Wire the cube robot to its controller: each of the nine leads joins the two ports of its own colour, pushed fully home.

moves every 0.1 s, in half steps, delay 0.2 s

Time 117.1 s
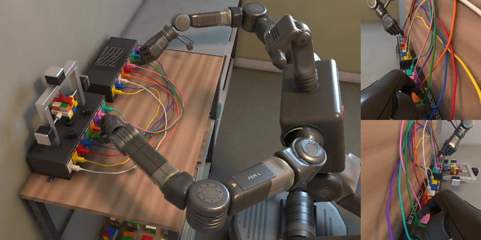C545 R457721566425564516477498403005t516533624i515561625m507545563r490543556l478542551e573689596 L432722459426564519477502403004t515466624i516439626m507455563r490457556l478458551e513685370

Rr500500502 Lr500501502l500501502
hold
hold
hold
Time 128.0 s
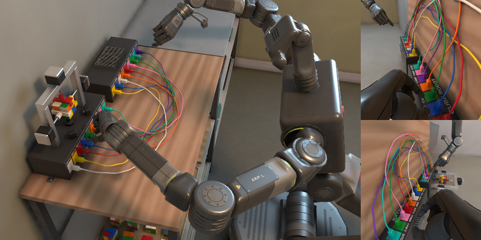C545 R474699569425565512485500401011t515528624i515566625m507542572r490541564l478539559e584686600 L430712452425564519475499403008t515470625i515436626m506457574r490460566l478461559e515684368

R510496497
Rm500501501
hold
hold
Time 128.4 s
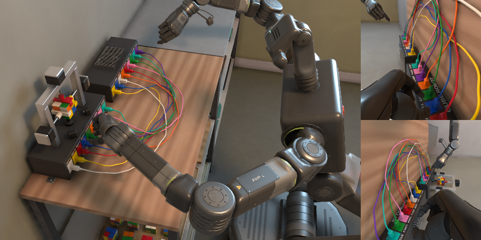C545 R478697569425565512485500401012t515528624i515566625m506543573r490541566l478539560e588686601 L429714451425564518476499403008t515470625i515436626m506457574r490460566l478461559e515684368

L502504500
L500510500
L500522500
L500526500
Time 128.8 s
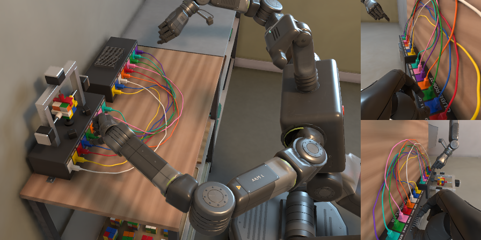C545 R478697569425565512485500401012t515528624i515566625m507543574r490541566l478539560e588685601 L429714451425564518476499403008t515470625i515436626m506457574r490460566l478461559e515684368

L502530500
L502526500t500496500i500504500
L502522500t500494500i501506500
L504518498t500494500i501506500
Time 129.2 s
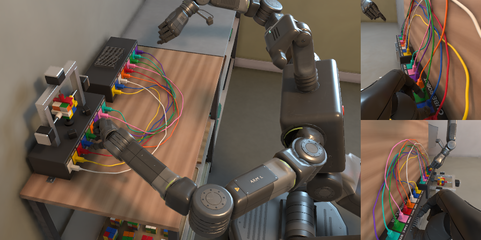C545 R478697568425565512485500401012t515528624i515566625m507543574r490541566l478539560e588685601 L429720451425564518476499403008t515470625i515436626m506457574r490460566l478461559e515686368

L504510498t500494500i501506500
Lt499494500i500506500
R502498500 L502498500t499494499i500506499
L500498500t500496499
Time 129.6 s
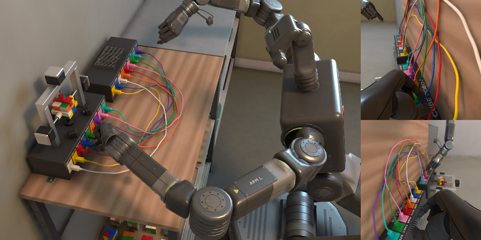C545 R478697568425565512485500401012t515528624i515566625m507543574r490541566l478539560e588685601 L429723451425564518476500403000t515463625i516443626m506457574r490460566l478461559e515688367

L496498500t501489496i502511496m500500499r500500499l501500499
L492496501t502484494i503516494m501500497r500500497l501500497
L486496499t501481493i503519493
L480494498t501481493i503520492m500500497r500500497
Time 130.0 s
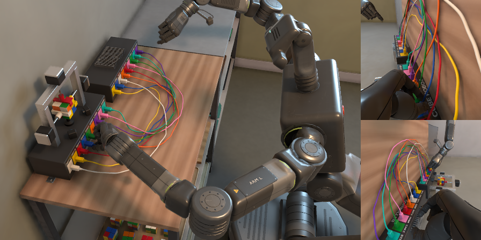C545 R478697569425565512485500401012t515528624i515566625m507543574r490541566l478539560e588685601 L429723451425564518476499403000t515461625i516446626m506457573r490460565l479461559e515689368

L478496496502498500500m500500497r500500497l501499497
L482494497i500517492m500500497l500500498
L492494499t498492496i499511495m500500499r499500500l500500499
L504494500t497506500i499498499m500500504r500500502l500500503
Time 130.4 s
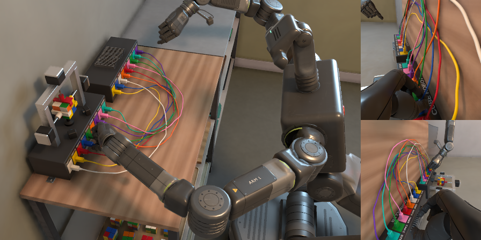C545 R478697568425565512485500401012t515528624i515566625m507543574r490541566l478539560e587686601 L427724451426565518476500403000t519456623i519449626m506457569r490460561l479461555e514689369

L512492499t496515501i499489500m500500506r500501503
L516492501i498487500r500500502l500500503e506486494
L514492501t497511502i498488501r500500502e502488498
L508494499t499505501i498493501r500500502l500500502
